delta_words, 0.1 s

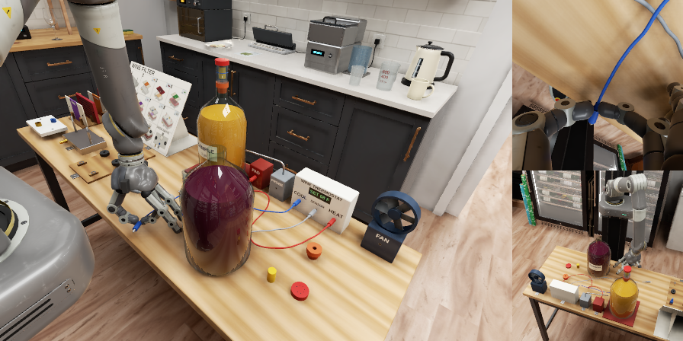R -283 579 571, 4 97 -22, 100 -4 3, 5, tips 0 -18 158, 30 106 170, 0 10 160, -30 106 171. Base. Camera 610, 3 56 83, 100 -6 0

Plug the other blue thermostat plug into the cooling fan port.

R up 15 tipaway 0 close 5t500503499i500494503m500497499r500499501
